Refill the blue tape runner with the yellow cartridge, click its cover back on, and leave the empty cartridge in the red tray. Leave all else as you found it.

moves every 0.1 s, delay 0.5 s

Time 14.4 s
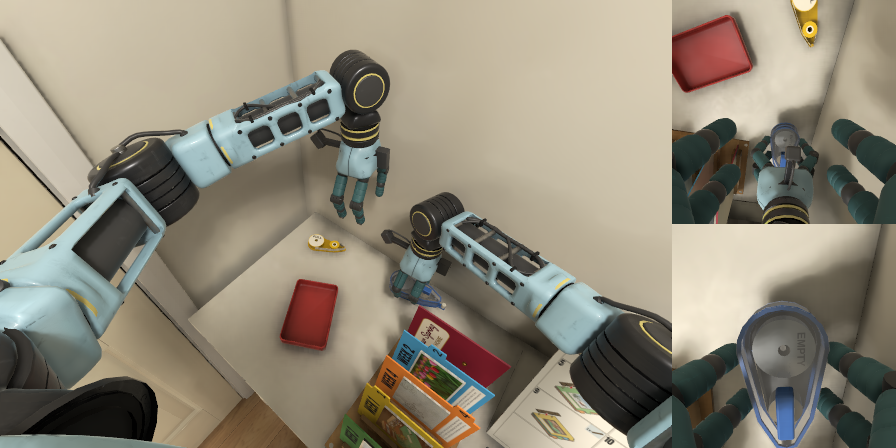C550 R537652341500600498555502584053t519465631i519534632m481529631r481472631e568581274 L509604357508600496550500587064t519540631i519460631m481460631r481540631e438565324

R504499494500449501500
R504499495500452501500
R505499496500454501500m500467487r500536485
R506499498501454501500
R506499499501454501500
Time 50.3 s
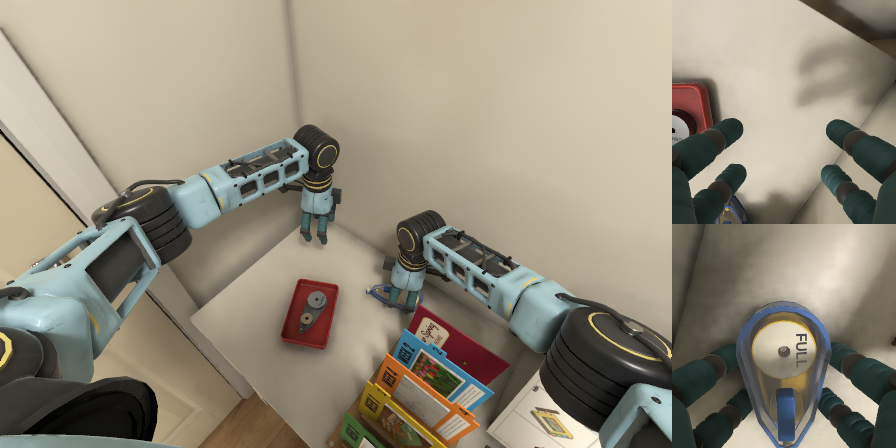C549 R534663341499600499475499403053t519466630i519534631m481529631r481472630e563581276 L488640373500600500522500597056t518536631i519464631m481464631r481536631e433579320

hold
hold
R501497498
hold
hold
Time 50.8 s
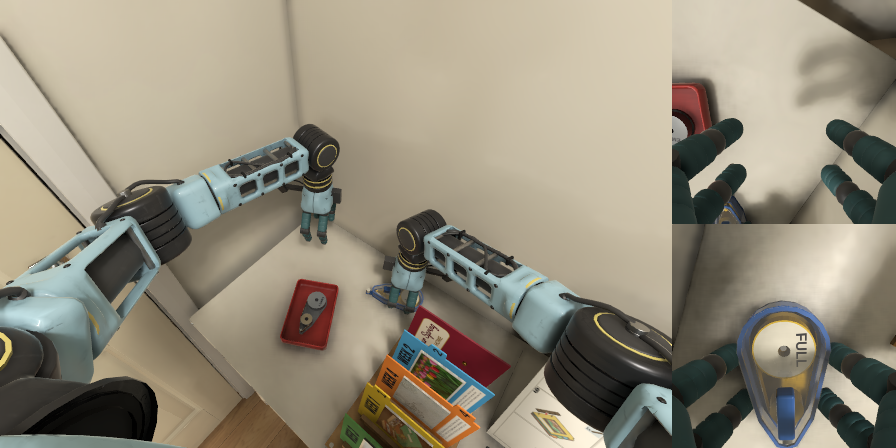C550 R534662340499600499475499403053t519466630i519534631m481529631r481472631e565581275 L487640373500600500522500597056t518536631i519464631m481464631r481536631e433579319

R501488499500503500500
R500478499500509500500
R499472500500524500500
R497474500499539500500e505489504
R496481502499553499500
R495488503499560499500
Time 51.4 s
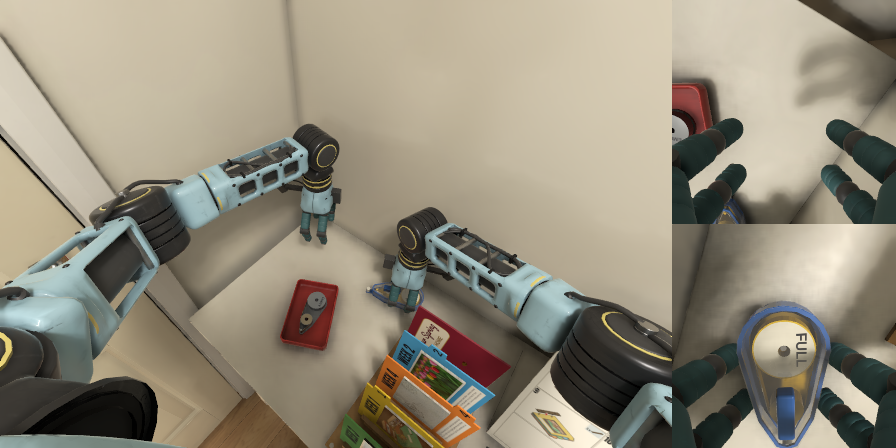C550 R534661340499600499474499403053t519466630i519534631m481529631r481472631e566581275 L487640373500600500522500597056t518536631i519464631m481464631r481536631e433579319

R495493502499561499500
R496496502499559499500
R496498501500552500500
R497499501500546500500
R497500501500542500500
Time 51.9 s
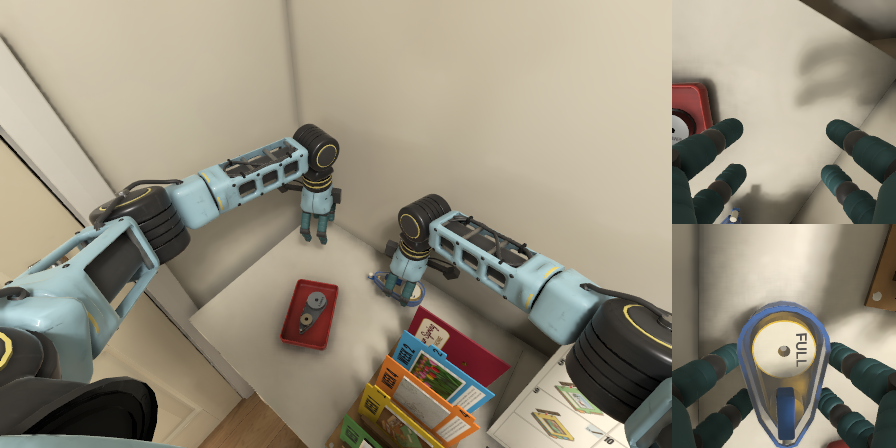C549 R533653341499600499444499417053t519466630i519534631m481529631r481472631e569577276 L487640373500600500522500597056t518536631i519464631m481464631r481536631e433579319

R497500501500541499500
R497499501500542499500e491498502
R497499501500544499500
R497499501500544499500
R497499501500543500500
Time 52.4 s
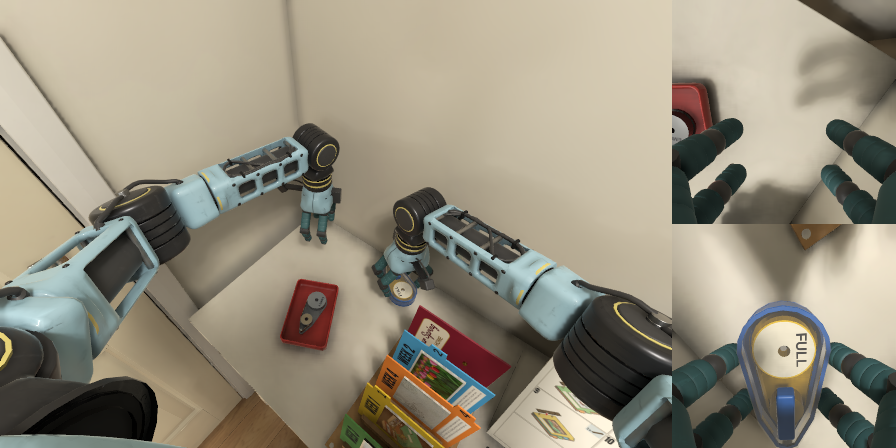C550 R531651342499600499403499477053t519466630i519534631m481529631r481472631e566578276 L487640372500600500522500597056t518536631i519464631m481464631r481536631e433579319

R497499501500542500500
R497499501501541500500
R498499501501542499500
R499499502501542499500
R499499502500544499500
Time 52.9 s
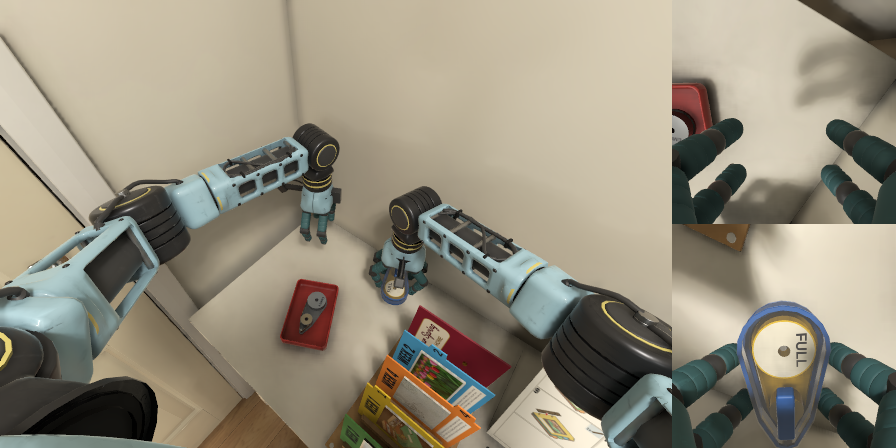C550 R530651343500600499405500532053t519466630i519534631m481529631r481472631e563578276 L487640372500600500522500597056t518536631i519464631m481464631r481536631e433579319

R498499502500547500500
R497499501500552500500
R496499501501557499500e489497502
R499499498501561499500
R506498494501564499500
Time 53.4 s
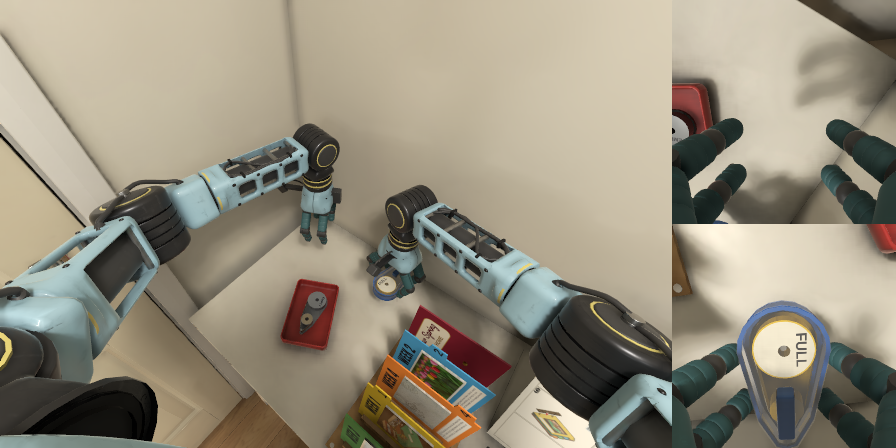C549 R529651344500600499436500577053t519466630i519534631m481529631r481472631e561578277 L488640373500600500522500597056t518536631i519464631m481464631r481536631e433579319

R522499483501561500500
R539499471501555500500
R553499462501541500500
R558499456500526500500e572512467
R561499454
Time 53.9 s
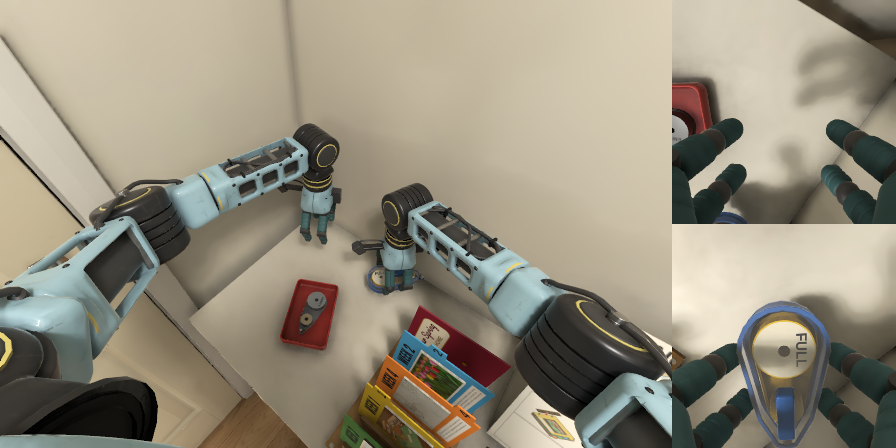C550 R528651345501600499500501600053t519466630i519535631m481529631r481472631e557578277 L487640372500600500522500597056t518536631i519464631m481464631r481536631e433579319

R560501454
R560505454
R557510456
R548519463
R536527472
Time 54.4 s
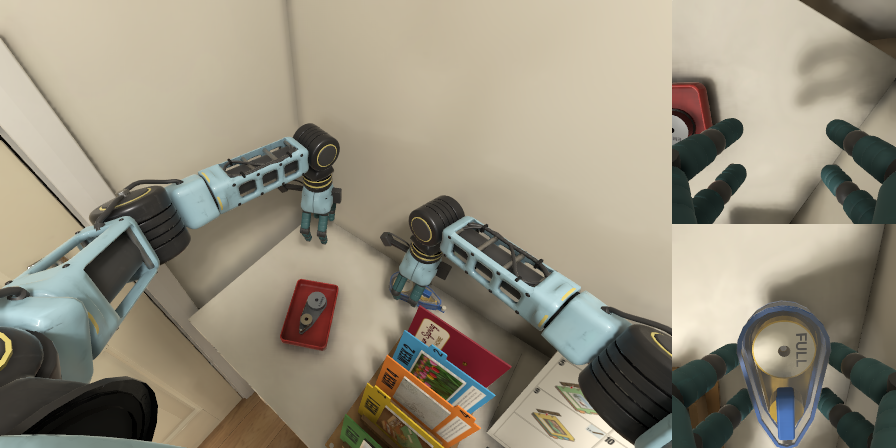C550 R540651336501600501561499579053t519466630i519534631m481529631r481472631e577584269 L487640372500600500522500597056t518536631i519464631m481464631r481536631e433579319

R522528483
R511523491
R504514496
hold
hold
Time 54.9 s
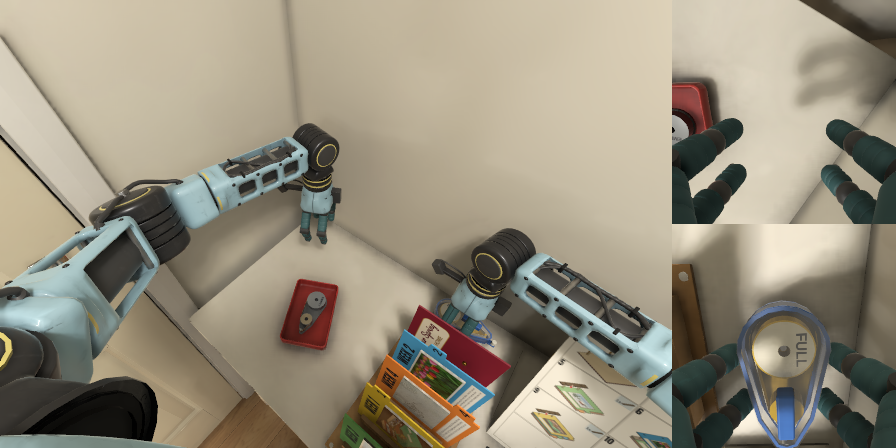C549 R562654320501600500565499576053t519466630i519535631m481529631r481472631e598585253 L487640373500600500522500597056t518536631i519464631m481464631r481536631e432579319

hold
hold
hold
hold
R499499499500501500500
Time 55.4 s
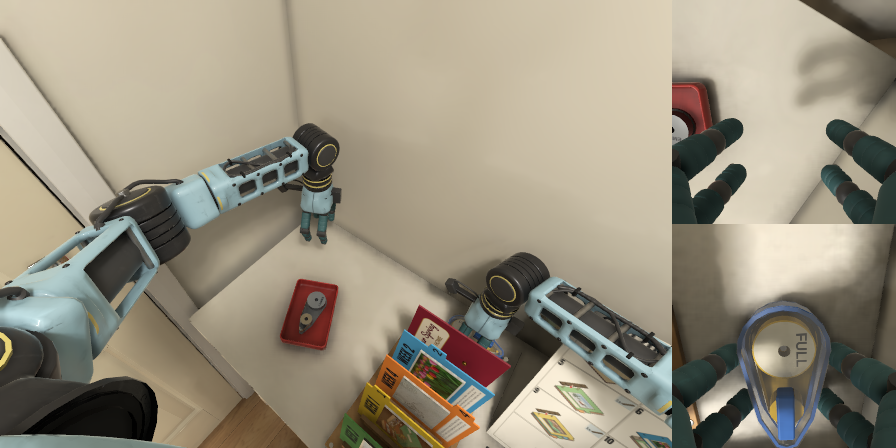C549 R568662316501600500565500576053t519466630i519535631m481529631r481472631e600587249 L487640373500600500522500597056t518536631i519464631m481464631r481536631e432579319

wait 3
Rt500518497i500472493m500473491r500527491
Rt500506499i500490499m500490498r500509498
Rt500499500i500501500m500501500r500499500
R500497500t500497500i500503500m500503500r500497500
R500491500t500495500i500505500m500505500r500495500e502494503
R500482499t500491500i500509500m500513500r500485500
R499470498i500507500r500487500
R499458498t500497501i500503500m500508500r500491500
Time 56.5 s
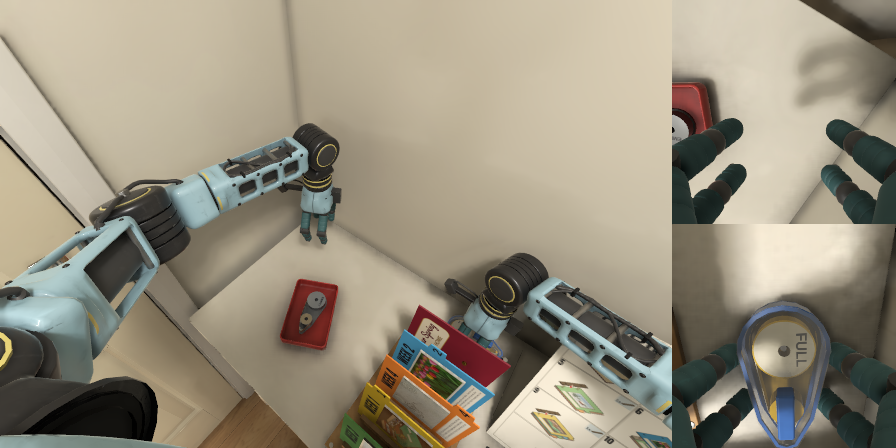C549 R568662316501600499565500576054t519465630i519535631m481530631r481471631e599588249 L487640373500600500522500597056t518536631i519464631m481464631r481536631e432579319

R499449498
R499443498
R499440498t500501500
R499438497
R498437497e508477506
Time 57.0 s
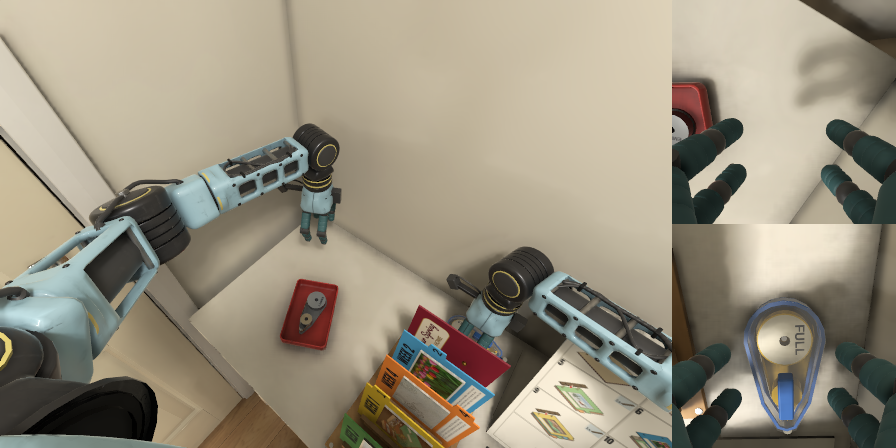C549 R567657316501600500565500576072t519456630i519544631m481542631r481459631e601586250 L487640373500600500522500597056t518536631i519464631m481464631r481536631e432579319

R498436497e507476507
R498438497e505476508
R498443497
R498454497
R499466498
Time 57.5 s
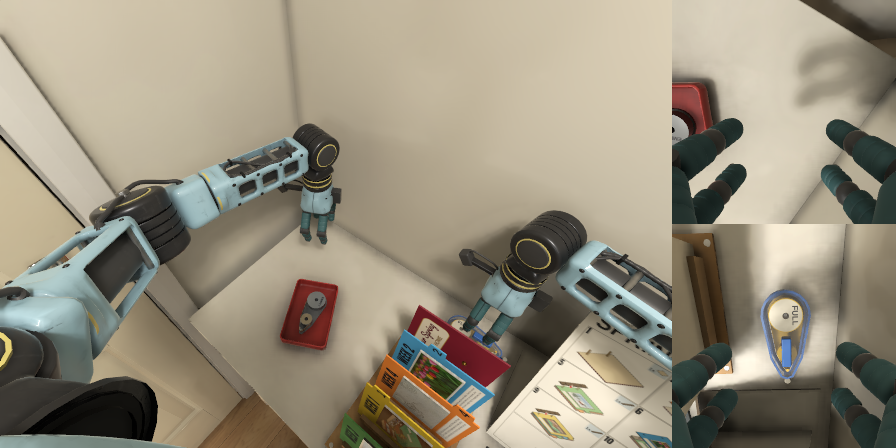C549 R567635316501600500565499576070t519457631i519543631m481543631r481457631e605579249 L487640373500600500522500597056t518536631i519464631m481464631r481536631e432579319

R499479498
hold
hold
hold
R500499499
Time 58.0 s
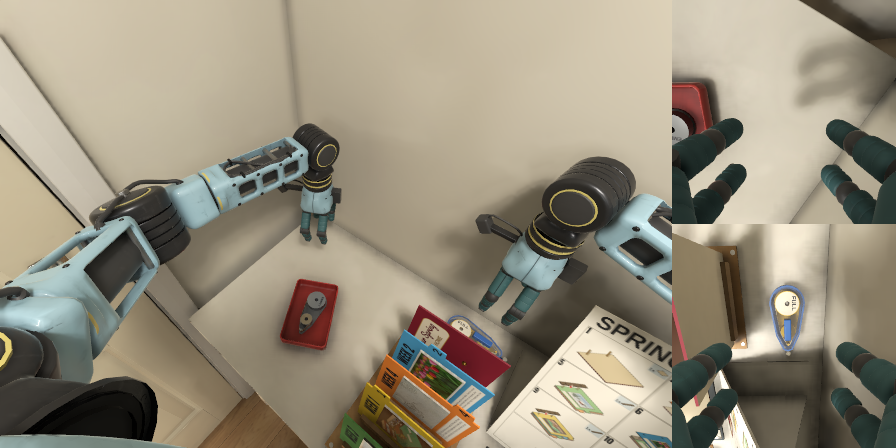C549 R567614315501600500565500576070t519457631i519543631m481543631r481457631e607571251 L487640373500600500522500597056t518536631i519464631m481464631r481536631e433579319

hold
hold
hold
hold
hold
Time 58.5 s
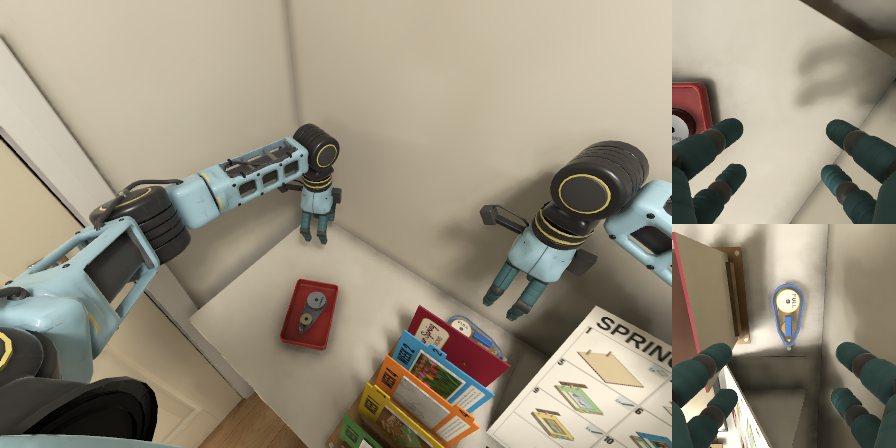C549 R566610315501600499565500576070t519457631i519543631m481543631r481457631e607569252 L487640373500600500522500597056t518536631i519464631m481464631r481536631e432579319

hold
hold
hold
hold
hold
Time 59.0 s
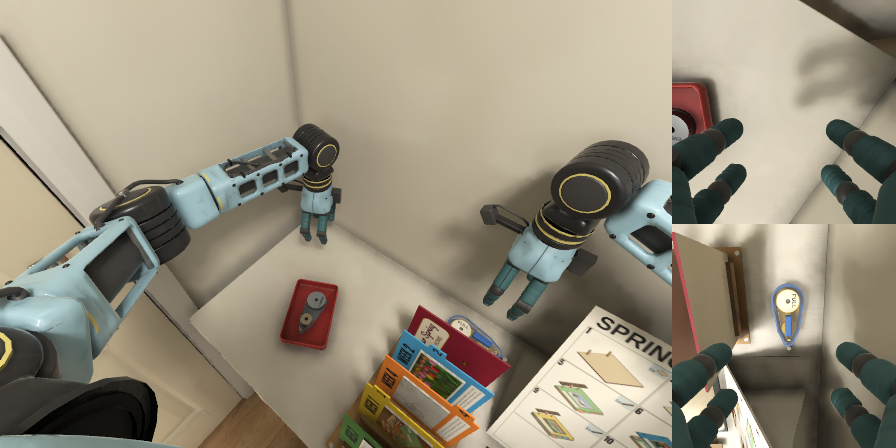C549 R566610315501600499565500576070t519457631i519543631m481543631r481457631e607569252 L487640373500600500522500597056t518536631i519464631m481464631r481536631e432579319

done
